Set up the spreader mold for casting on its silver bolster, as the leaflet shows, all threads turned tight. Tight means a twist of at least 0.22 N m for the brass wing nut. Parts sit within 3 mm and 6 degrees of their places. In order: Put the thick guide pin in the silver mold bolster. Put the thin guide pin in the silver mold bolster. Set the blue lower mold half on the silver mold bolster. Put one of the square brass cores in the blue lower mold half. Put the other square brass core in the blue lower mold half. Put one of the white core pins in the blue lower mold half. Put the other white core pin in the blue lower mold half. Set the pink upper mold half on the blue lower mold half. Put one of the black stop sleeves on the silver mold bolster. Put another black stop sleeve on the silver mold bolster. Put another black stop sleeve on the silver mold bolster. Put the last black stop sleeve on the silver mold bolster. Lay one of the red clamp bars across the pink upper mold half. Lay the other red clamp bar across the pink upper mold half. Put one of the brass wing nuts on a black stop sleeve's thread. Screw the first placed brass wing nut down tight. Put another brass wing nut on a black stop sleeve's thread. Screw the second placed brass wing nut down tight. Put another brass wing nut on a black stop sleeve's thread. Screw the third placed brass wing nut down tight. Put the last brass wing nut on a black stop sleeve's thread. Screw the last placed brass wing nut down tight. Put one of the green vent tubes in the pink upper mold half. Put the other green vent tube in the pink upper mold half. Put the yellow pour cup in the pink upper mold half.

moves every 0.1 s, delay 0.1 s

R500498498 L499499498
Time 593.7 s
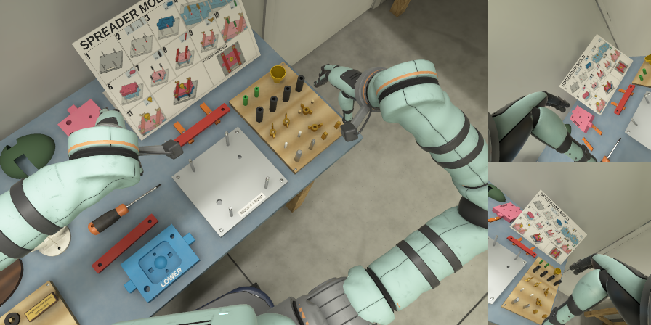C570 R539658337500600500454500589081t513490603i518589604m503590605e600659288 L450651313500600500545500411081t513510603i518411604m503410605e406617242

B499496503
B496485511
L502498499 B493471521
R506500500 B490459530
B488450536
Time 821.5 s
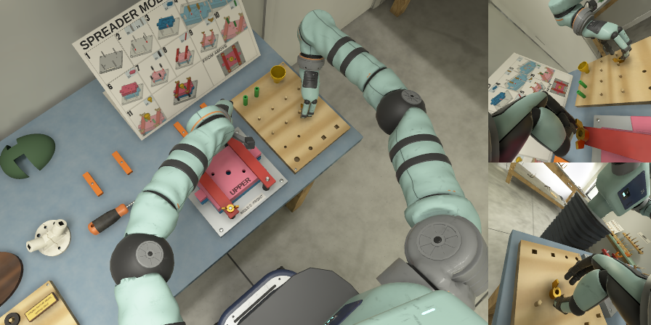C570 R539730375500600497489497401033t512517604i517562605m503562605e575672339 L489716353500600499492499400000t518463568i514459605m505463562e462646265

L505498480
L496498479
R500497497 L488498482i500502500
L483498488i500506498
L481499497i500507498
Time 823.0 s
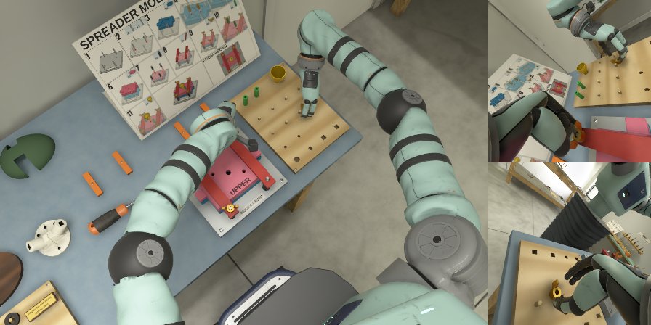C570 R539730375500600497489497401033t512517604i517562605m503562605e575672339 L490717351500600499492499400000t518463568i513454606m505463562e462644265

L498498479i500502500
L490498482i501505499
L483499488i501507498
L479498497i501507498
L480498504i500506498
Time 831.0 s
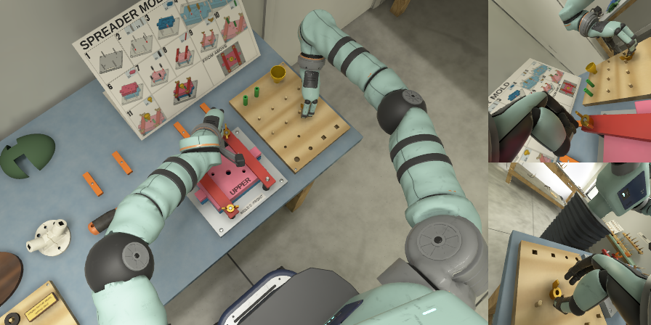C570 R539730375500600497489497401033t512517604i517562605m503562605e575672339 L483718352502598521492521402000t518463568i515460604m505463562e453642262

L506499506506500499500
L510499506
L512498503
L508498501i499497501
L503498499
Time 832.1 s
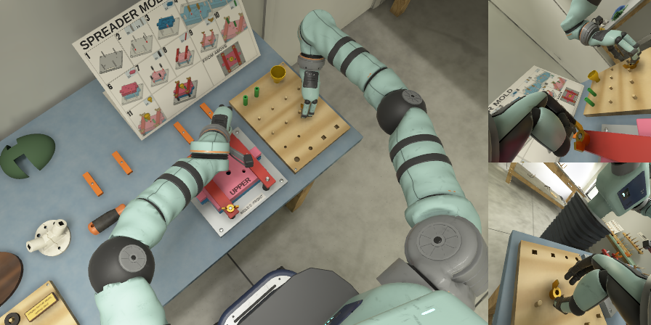C570 R539730375500600497489497401033t512517604i517562605m503562605e575672339 L487716355502597525493525404000t518463568i514456605m505463562e455644262

L494488494491500501500i501504499
L492490494489500501500e512483503
L492494494487500501500
L492497493487500501500i500503499
L494498492490500501500
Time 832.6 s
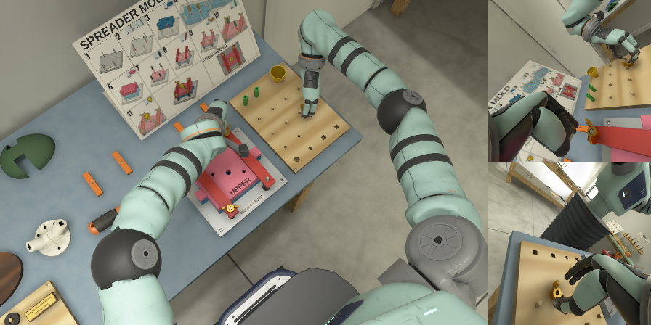C570 R539730375500600497489497401033t512517604i517562605m503562605e575672339 L484712353501600507492507401000t518463568i515460604m505463562e459637264

L497498495495500500500i500501500
L500498497
Li500499500
hold
L501498499
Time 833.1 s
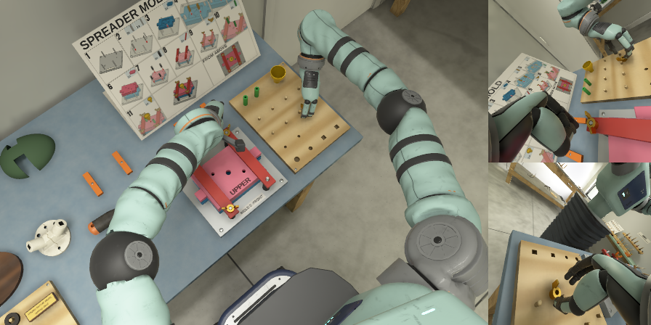C570 R539730375500600497489497401033t512517604i517562605m503562605e575672339 L483712351500600500492500400000t518463568i515461604m505463562e458638263

L503498503
L504501504500501500500
L503507502
L501510499i500499501
L499508498
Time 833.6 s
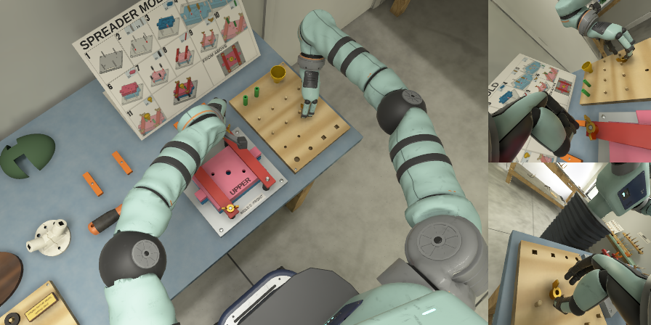C570 R539730375500600497489497401033t512517604i517562605m503562605e575672339 L484715353500600500491500400000t518463568i515462604m505463562e461643264

L500506497502499500500
L501503498508499500500i499498501
L500500498514500500500
L500501495514501499500e499488500
L503502494512501498500e486506496
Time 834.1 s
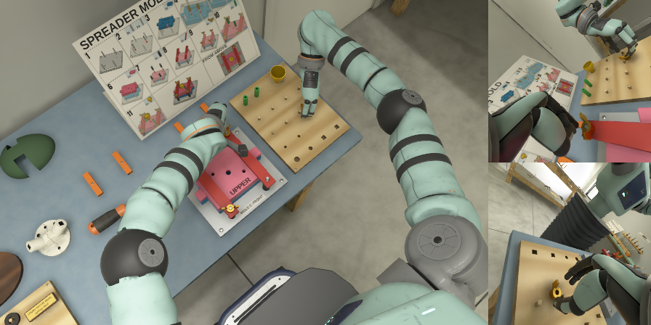C570 R539730375500600497489497401033t512517604i517562605m503562605e575672339 L484717354500599514492514401000t518463568i514460605m505463562e461639264

L506501497510500498500e485516496
L508499500506500499500e494514498
L512498498503500500500e500509500
L513498496
L510498496
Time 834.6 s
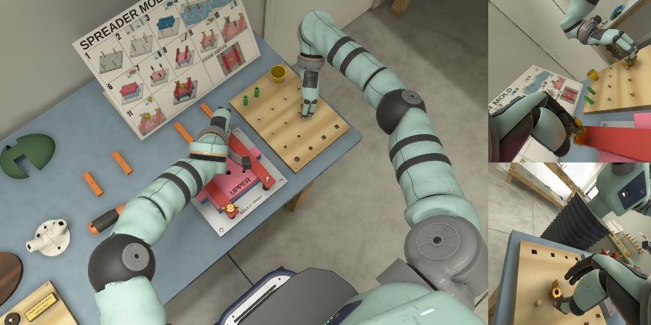C570 R539730375500600497489497401033t512517604i517562605m503562605e575672339 L488718353502597525492525404000t518463568i514459605m505463562e456644263

hold
Li500501500
Li500502499
L500497497
L500492498
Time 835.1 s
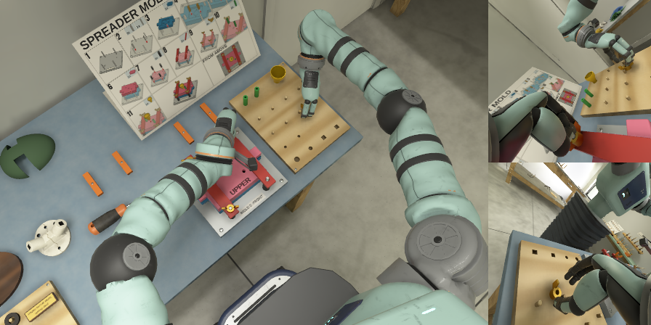C570 R539730375500600497489497401033t512517604i517562605m503562605e575672339 L490718353502597525492525404000t518463568i514458605m505463562e456644263

L500487498499500500500i501505498
L498486497495500501500i501504499
L494487497492500501500e518478506
L491490500490500501500e519484504
L490494501489499501500i500499500e510500503
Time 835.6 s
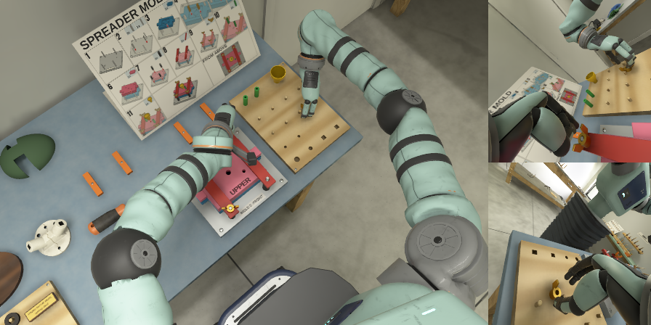C570 R539730375500600497489497401033t512517604i517562605m503562605e575672339 L488713353501599517492517402000t518463568i515462604m505463562e462634264

L491496500488500501500
L491498497488500501500
L494498496493500500500
L499498497
hold
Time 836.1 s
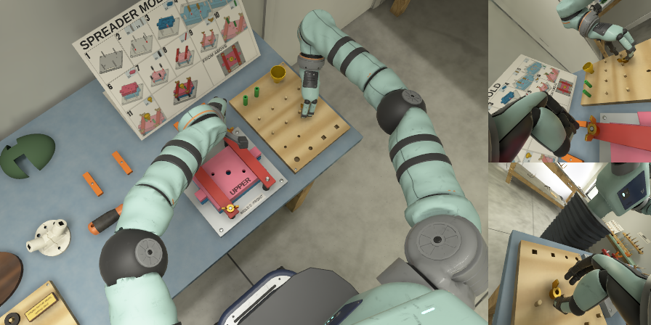C570 R539730375500600497489497401033t512517604i517562605m503562605e575672339 L484712353500600500492500400000t518463568i515462604m505463562e461640264

L501498498500500500500
hold
hold
L499499498
L499500498
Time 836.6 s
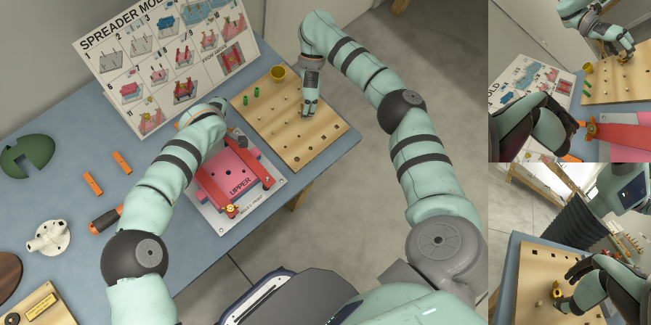C570 R539730375500600497489497401033t512517604i517562605m503562605e575672339 L484712353500600499492500400000t518463568i515462604m505463562e461640264

L499505498
L500509498
L500509497
L500507497501500500500
L500503498506500500500
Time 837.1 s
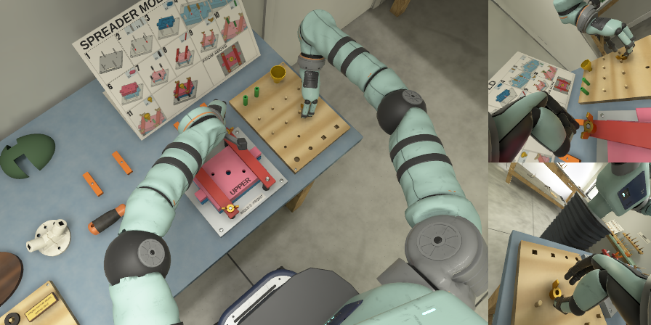C570 R539730375500600497489497401033t512517604i517562605m503562605e575672339 L483716353500600500492500400000t518463568i515462604m505463562e461643265

L501501498511500500500
L501500497514500499500e506483501
L501502495513500499500
L505502495510501498500e485510496
L507500498508500499500
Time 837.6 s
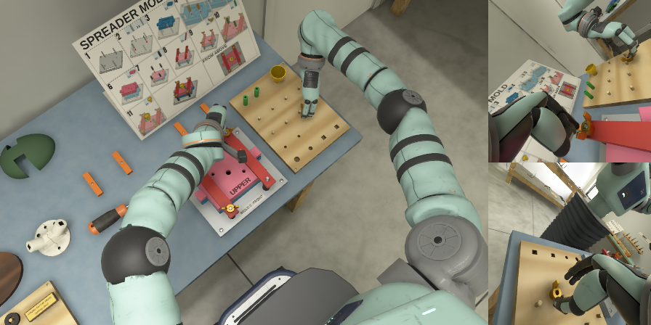C570 R540730375500600497489497401033t512517604i517562605m503562605e575672339 L484718353501598519492519402000t518463568i515462604m505463562e459640264

L510499499505500499500
L512498497i499498501
L510498496501500500500
hold
hold
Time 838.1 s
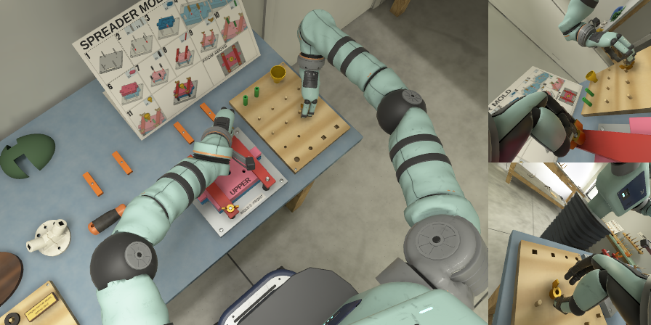C570 R539730375500600497489497401033t512517604i517562605m503562605e575673339 L489718353502597526492526404000t518463568i514460605m505463562e457643263

L500498498
hold
L500494498
L500489498
L498487497497500501500
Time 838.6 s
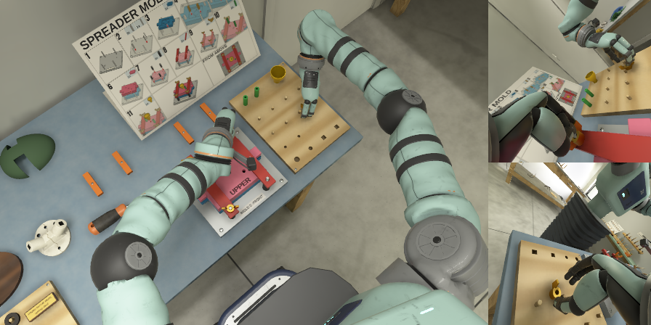C570 R539730375500600497489497401033t512517604i517562605m503562605e575673339 L489717353502597526492526404000t518463568i514459605m505463562e457641263

L496486497493500501500e519474504
L493489498490500501500e526477506
L491492501490499501500
L492494501490499501500e505506502
L493498498489500501500e492519500
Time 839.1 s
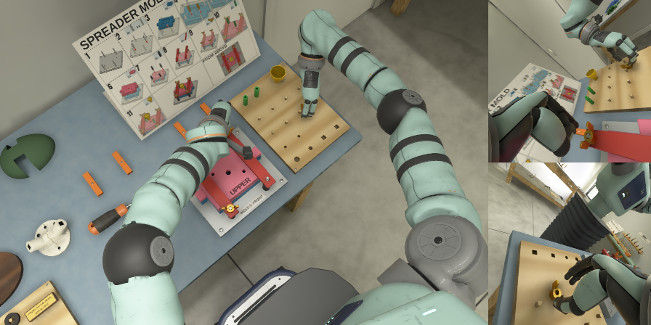C570 R539730375499600497489497401033t512517604i517562605m503562605e575672339 L486712354500599511492511401000t518463568i514460605m505463562e465634265

L493498497490501500500e492521500
L496498496494501500500e497512500
L499498497e500506500
hold
hold
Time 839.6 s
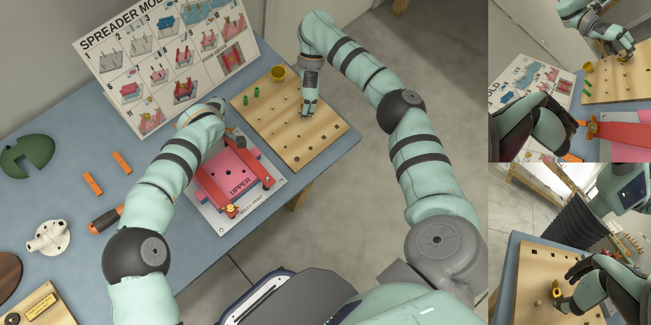C570 R539730375500600497489497401033t512517604i517562605m503562605e575673339 L483712353500600499491499400000t518463568i514460605m505463562e462638265

hold
hold
L500499498501499500500
L501504498
L501509497
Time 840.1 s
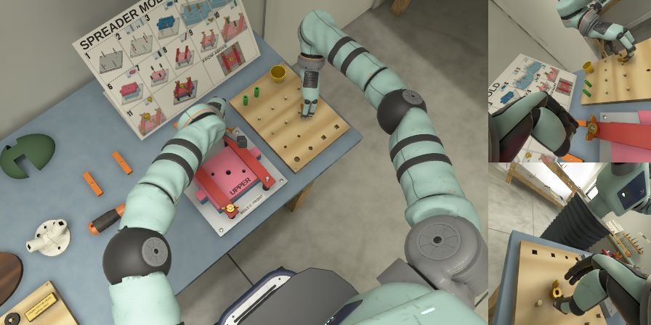C570 R539730375500600497489497401033t512517604i517562605m503562605e575672339 L484713353500600500492500400000t518463568i514460605m505463562e463639265

L500509497
L499506498
L499504498505500500500
L500501498510499500500e502491500
L501500496511500499500e505488501
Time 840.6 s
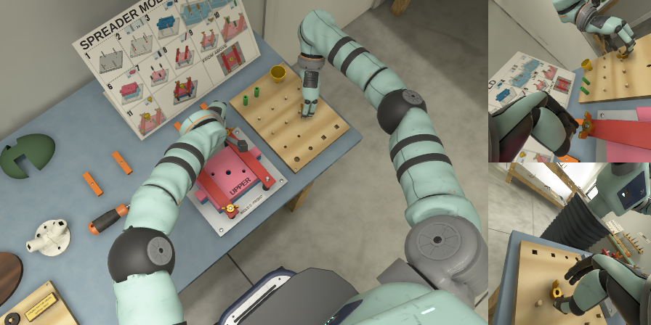C570 R539730375500600497489497401033t512517604i517562605m503562605e575673339 L483717354500600505492505400000t518463568i514460605m505463562e464638265

L501503494510501499500e493500498
L504503495510501499500e478515494
L506500498510500498500
L507498500508500499500
L510497499505500500500
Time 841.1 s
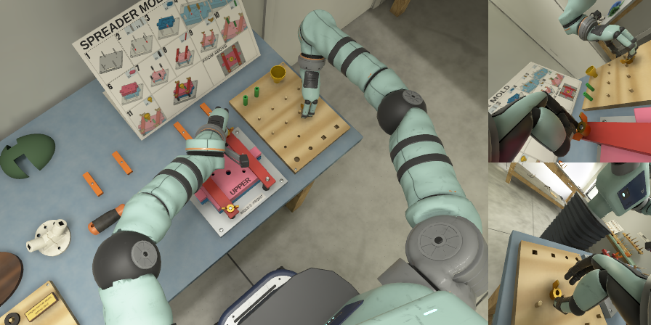C570 R539730375500600497489497401033t512517604i517562605m503562605e575672339 L486718354502597523492523403000t518463568i514460605m505463562e456643263

L511497497502500500500
hold
hold
hold
hold
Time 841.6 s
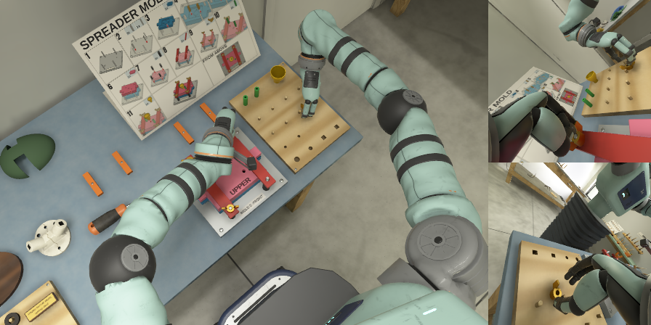C570 R539730375500600497489497401033t512517604i517562605m503562605e575672339 L489718354502597526492526404000t518463568i514460605m505463562e456645263

L500499498
L501496498
L501491498
L499488498498500500500
L496486498494500500500
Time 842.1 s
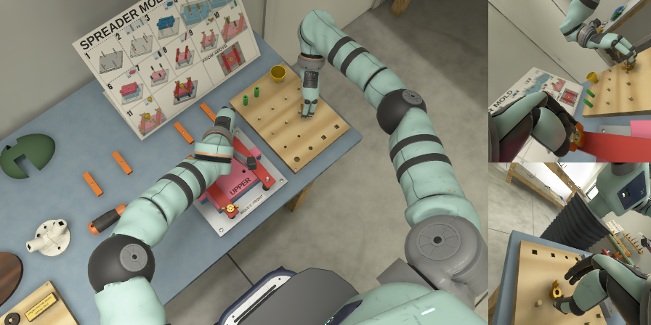C570 R539730375500600497489497401033t512517604i517562605m503562605e575672339 L489716353502597525492525404000t518463568i514460605m505463562e456642263

L493487498491500501500e519476505
L491491500489499502500e516489504
L491494500488499501500
L493496498487500500500
L494498497490501500500
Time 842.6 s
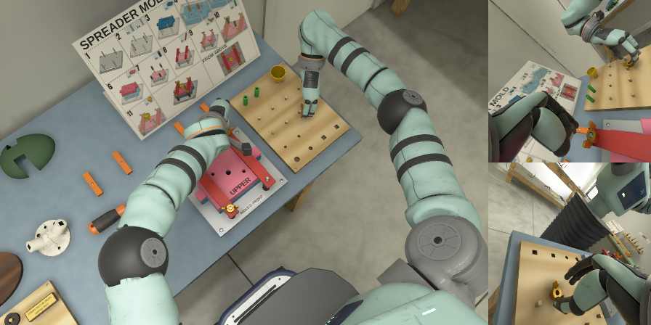C570 R539730375500600497489497401033t512517604i517562605m503562605e575673339 L485712354500600507493507400000t518463568i514460605m505463562e461638264

L497499496
hold
hold
hold
hold
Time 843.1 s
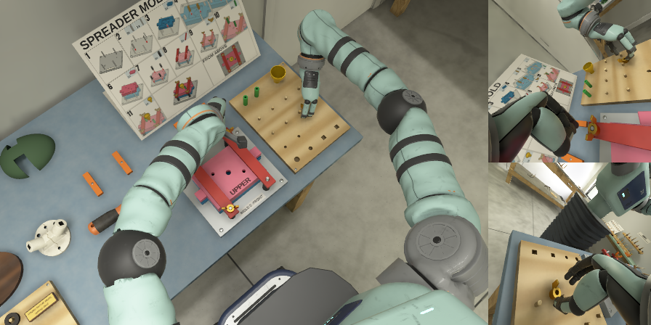C570 R539730375500600497489497401033t512517604i517562605m503562605e575673339 L484712353500600500492500400000t518463568i514460605m505463562e460640264

L500499498499500500500
L500500498
L500505498
L500509498
L500509498
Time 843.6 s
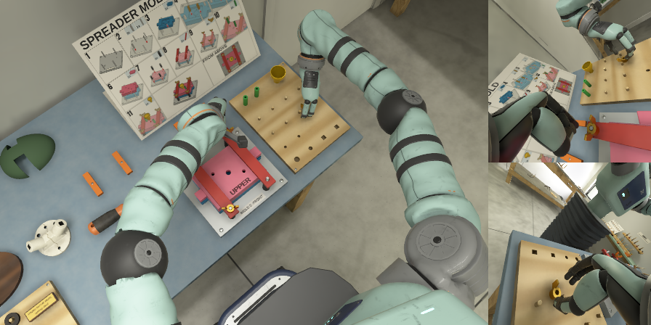C570 R539730375500600497489497401033t512517604i517562605m503562605e575673339 L484714353500600499492499400000t518463568i514460605m505463562e461643265

L500506498501500501500
L500504498507500501500
L500502497513499500500e498488499
L500501496515500499500e495491498
L504501496513501498500e490503497
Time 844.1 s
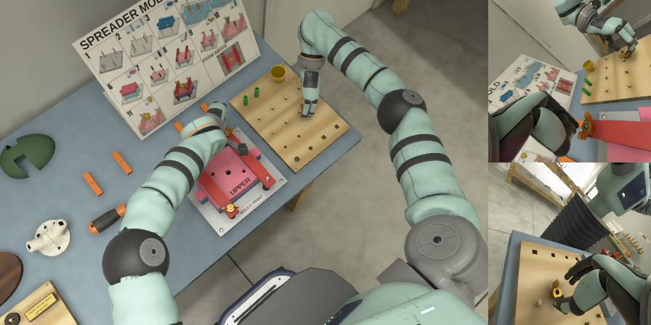C570 R539730375500600497489497401033t512517604i517562605m503562605e575672339 L484718354500599512493512401000t518463568i514460605m505463562e460640264

L508501497511501498500e485516495
L510500498507500499500
L510498498
L508498497501500500500
hold
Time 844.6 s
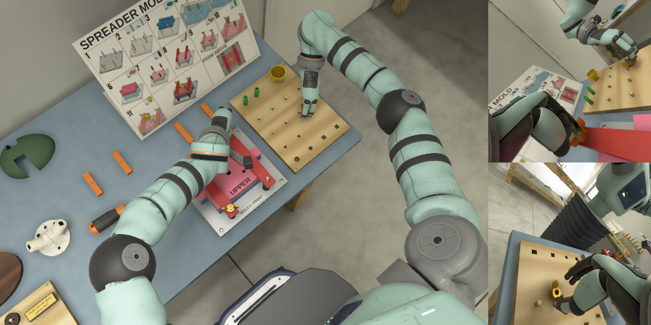C570 R539730375500600497489497401033t512517604i517562605m503562605e575672339 L488718354502597525492525403000t518463568i514460605m505463562e456644263

hold
hold
L500493498
L500488498
L498487498496500500500
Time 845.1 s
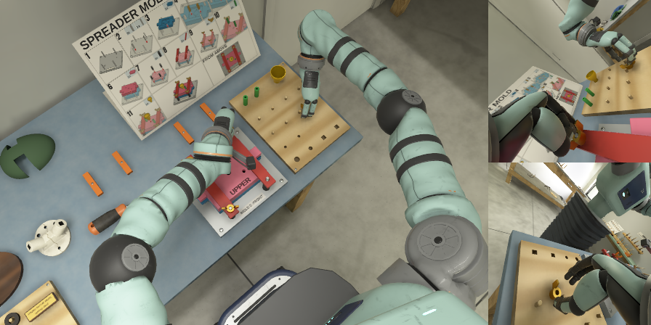C570 R539730375500600497489497401033t512517604i517562605m503562605e575672339 L489717354502597525492525404000t518463568i514460605m505463562e456643263

L495487498492500501500e517477505
L492489499489500502500e518483505
L491493500488500501500e511499504
L493495499488500500500e503512503
L494497497488500500500
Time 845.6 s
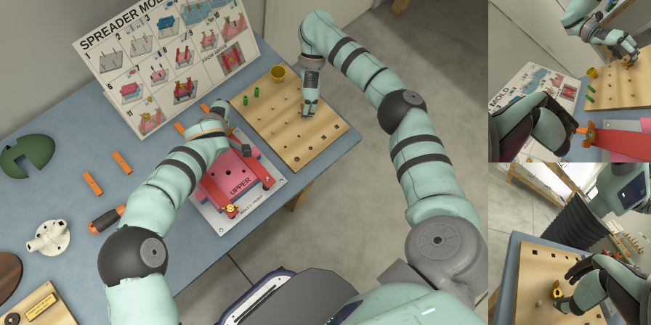C570 R539730375500600497489497401033t512517604i517562605m503562605e575672339 L485712354500600508492508401000t518463568i514460605m505463562e462637264

L496499496
L499498497498500500500
hold
hold
L504498490
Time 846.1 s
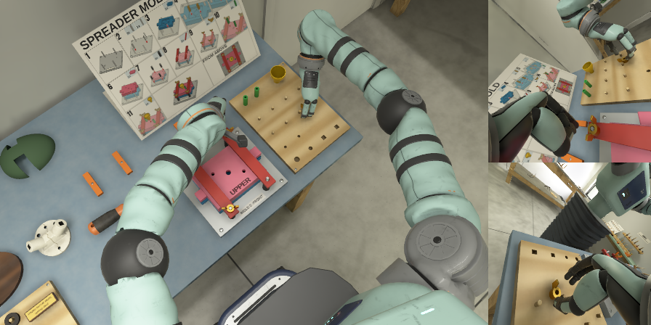C570 R539730375500600497489497401033t512517604i517562605m503562605e575672339 L484712353500600499492499400000t518463568i514460605m505463562e461640265

L507498483
L508498480
L508499481
L505504487
L502510494
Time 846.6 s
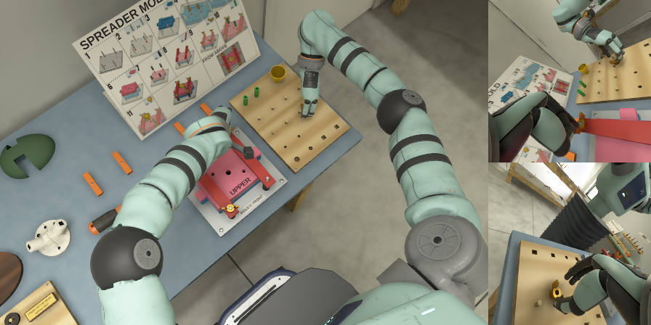C570 R539730375500600497489497401033t512517604i517562605m503562605e575672339 L487712346500600500492500400000t518463568i514460605m505463562e461631264

L500510498
L498506498
L492503498e491512499
L485501499e486513497
L485499505e491515498
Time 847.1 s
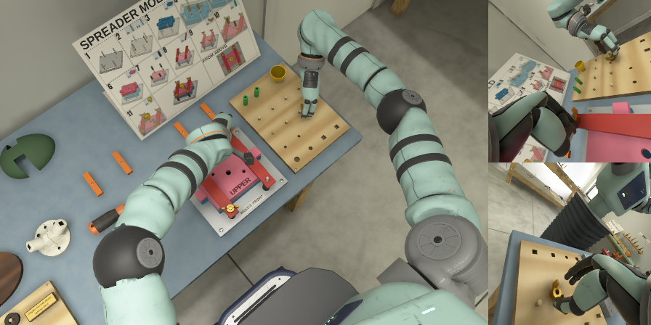C570 R539730375500600497489497401033t512517604i517562605m503562605e575672339 L485717346500600499492499400000t518463568i514460605m505463562e458635263

L491498511e498521501
L497499515501500501500
L504499516i500498501
L511499513
L518499508
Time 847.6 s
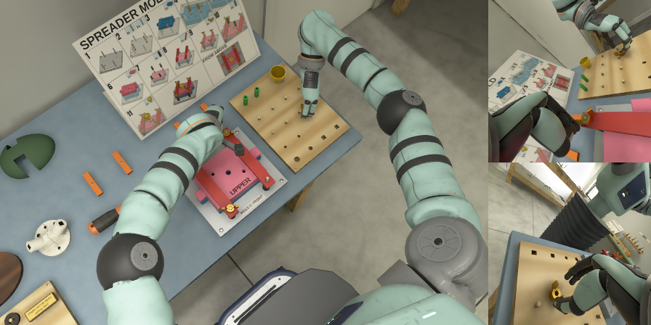C570 R539730375500600497489497401033t512517604i517562605m503562605e575672339 L482717352499600500492499400000t518464568i516469601m505463562e461645265

L523499502i498490504
L527499497i498487506
L518499490
L508498484501500500500
L499498483507500500500
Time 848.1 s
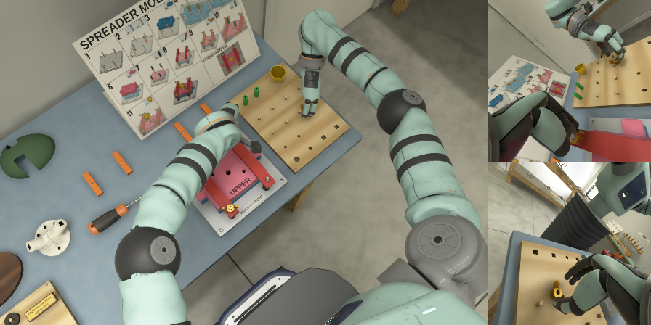C570 R540731376499600497489497401033t512517604i517562605m503562605e575672339 L492718351499600500492500400000t518463568i515459605m505463562e464639265

L495500486512500499500i500501500e494484497
L494502486513500498500e477500492
L492502486513500498500i500504499
L488501490510500499500i500508498
L484500493507500499500i501513497
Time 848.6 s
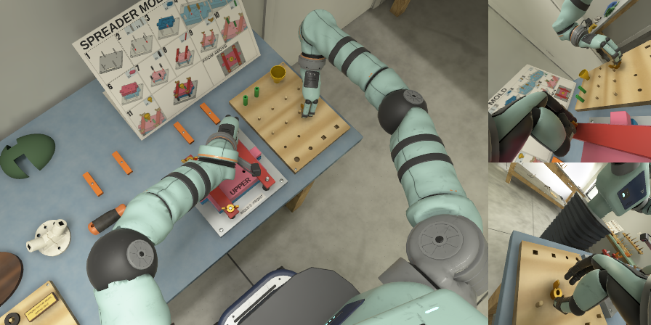C570 R540731376499600497489497401033t512517604i517562605m503562605e575672339 L490718346501598521491521403000t518463568i514446608m505463562e452639261

L486500494i501516496
Li501518496
L498501497500499500500i501513496
Li501506498
Li500499500
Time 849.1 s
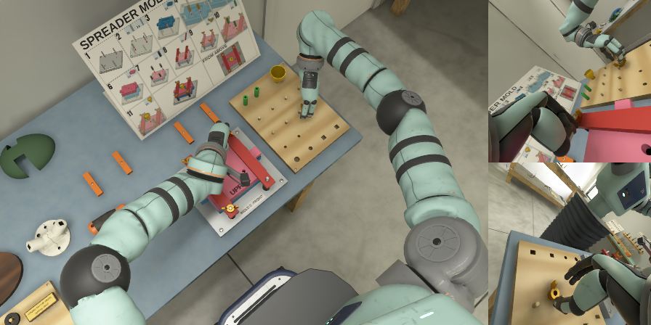C570 R539730375500600497489497401033t512517604i517562605m503562605e575672339 L486718345502597526492526404000t518463568i515463604m505463562e449642259

hold
Li500499500
L498499497498500500500i500499501
L497499498495500500500i499496501
L497497501i500499500
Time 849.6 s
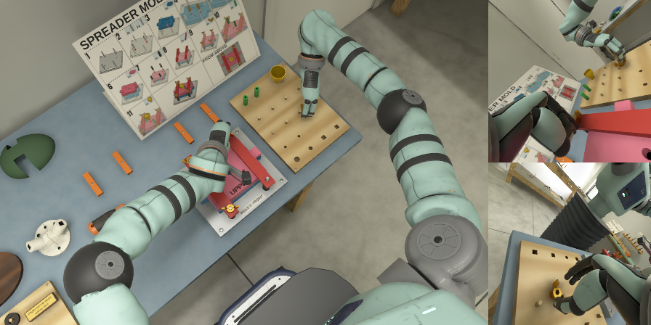C570 R539730375500600497489497401033t512517604i517562605m503562605e575672339 L486719345502597523492523403000t518463568i515462604m505463562e451639260

L496498502502500500500i500498501
L494499503505500500500
L493499504
L495499503
hold
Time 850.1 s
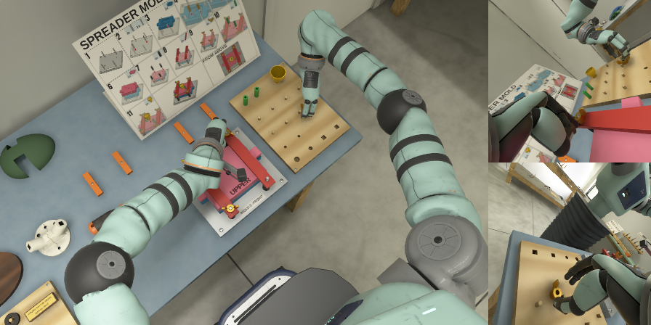C570 R539730375500600497489497401033t512517604i517562605m503562605e575672339 L483718348502597525492525404000t518463568i515459605m505463562e449642260

hold
hold
hold
L498499500496500501500
L497497504494500501500
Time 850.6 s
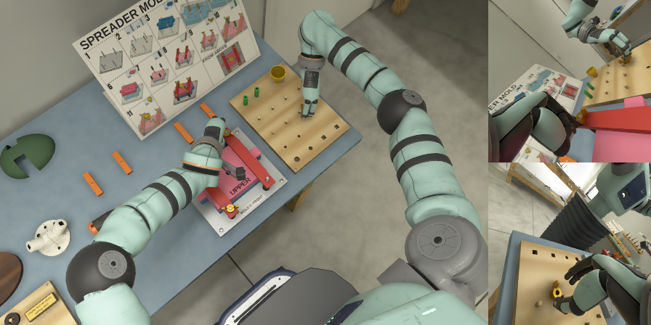C570 R539730375500600497489497401033t512517604i517562605m503562605e575672339 L483719348502597524492524403000t518463568i515459605m505463562e451640261

L500496506499500500500
L502498506505500499500
L502499505
L503499506502500500500i499496501
Li498493503
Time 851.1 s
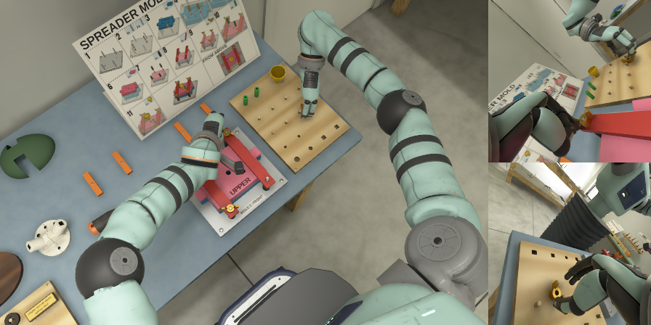C570 R539730375500600497489497401033t512517604i517562605m503562605e575672339 L483718351502597525492525403000t518463568i516467602m505463562e454642262

Li498489504
L503499502i497488505
Li497487505
Li497485506
L504500503i497484506
L505500505i496481507
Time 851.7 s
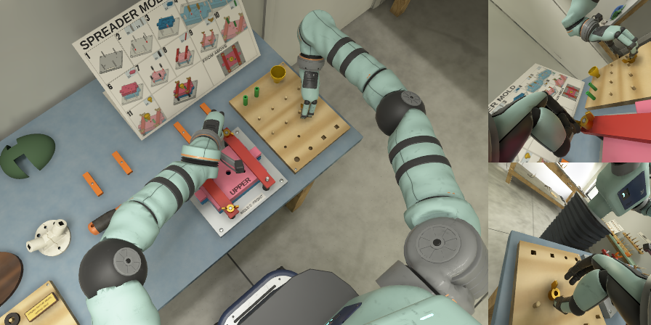C570 R539730375500600497489497401033t512517604i517562605m503562605e575672339 L483718352502597525492525404000t518463568i517471599m505463562e454642262

L506500506i496479508
L508501507i495477509
L511501509i495475509
L513501509500499500500
Li494469509
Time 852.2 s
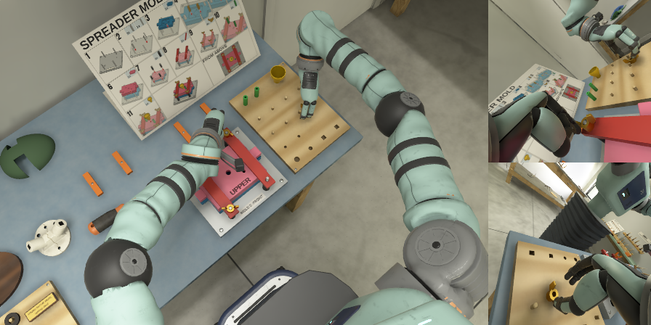C570 R538730374500600497489498401033t512517604i517562605m503562605e574672339 L483718353502597526491526404000t518464568i517474597m505463562e457643263

L512501506i494470511
L512501506i494467512
Li493466512
Li494471509
L497495498500500500500i500499501
